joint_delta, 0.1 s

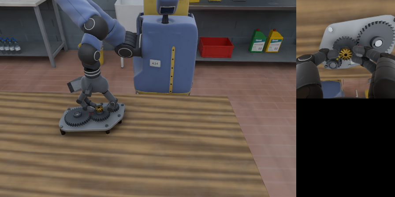R joints 156 34 -144 119 -59 40 -104, 635 -268 933, 0 0 -100, -9 -100 0, 35, tips 0 -30 158, 15 28 160, -15 28 160. Torso joints 383. Base. Camera 1334 2 1546, -79 -7 -61, -8 100 0

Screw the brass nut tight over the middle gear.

R505497494500507502276500t500499500i500500500m500500500 T499 B500500500
